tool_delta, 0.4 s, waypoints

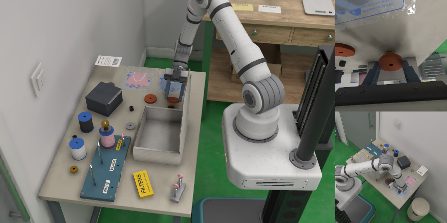R 25 1132 1254, -19 65 -74, 97 0 -26, 51. Base. Camera 1182, 0 70 72, 100 0 0

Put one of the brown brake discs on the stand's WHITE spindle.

R347457531473512474494 B500500500
